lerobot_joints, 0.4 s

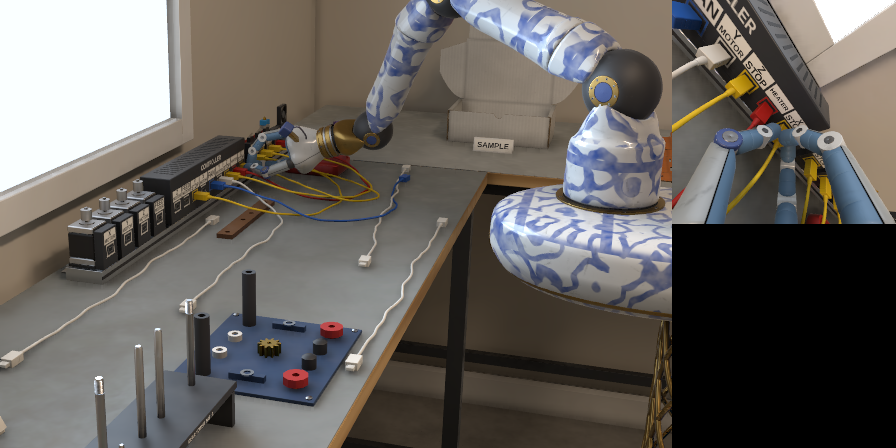R joints 28 63 -3 89 -42 -50 88, 726 -245 54, 95 3 -32, 16 -91 38, 4, tips 0 -12 145, 2 1 139, -10 12 145. Torso joints 583. Base. Camera 69 1492 527, 26 -92 -31, -96 -27 2
{"j1.pos": 28.3, "j2.pos": 63.0, "j3.pos": -3.0, "j4.pos": 89.2, "j5.pos": -41.9, "j6.pos": -50.0, "j7.pos": 87.6, "grip.pos": 3, "thumb_x.pos": 0.0, "thumb_y.pos": -12.5, "thumb_z.pos": 144.8, "index_x.pos": 1.5, "index_y.pos": 1.1, "index_z.pos": 139.2, "middle_x.pos": -10.0, "middle_y.pos": 11.6, "middle_z.pos": 145.0, "t1.pos": 582.9, "forward.pos": 0.0, "left.pos": 0.0, "turn_left.pos": 0.0}

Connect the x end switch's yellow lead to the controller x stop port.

{"j1.pos": 28.0, "j2.pos": 63.9, "j3.pos": -2.7, "j4.pos": 87.1, "j5.pos": -42.3, "j6.pos": -48.9, "j7.pos": 88.5, "grip.pos": 0, "thumb_x.pos": 0.0, "thumb_y.pos": -0.8, "thumb_z.pos": 138.2, "index_x.pos": -3.4, "index_y.pos": -1.5, "index_z.pos": 136.3, "middle_x.pos": 4.0, "middle_y.pos": -3.0, "middle_z.pos": 135.5, "t1.pos": 582.7, "forward.pos": 0.1, "left.pos": 0.0, "turn_left.pos": 0.0}
